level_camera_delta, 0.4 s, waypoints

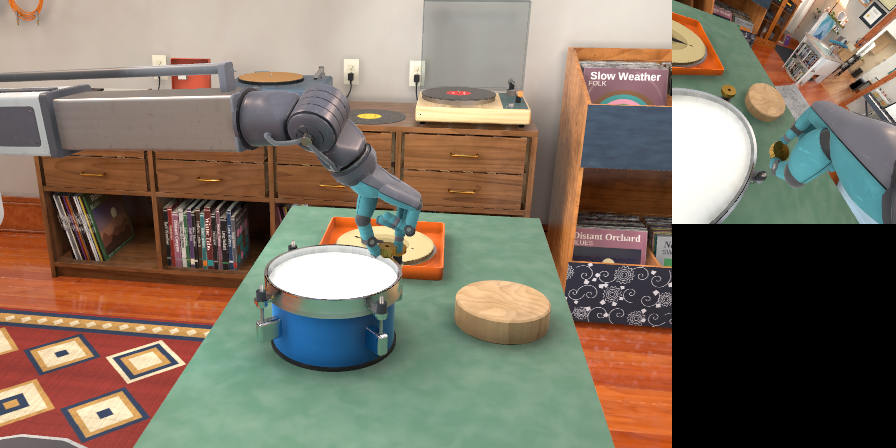R 76 391 960, 0 100 1, 93 0 36, 5, tips 15 28 122, 16 64 122, 7 32 71, -8 28 65, -17 30 57. Base. Camera 592, 0 35 94, 100 0 0

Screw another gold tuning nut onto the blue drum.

R492523476499497500495t501516495i502486497m500500500r500500498l501500501 B500500500
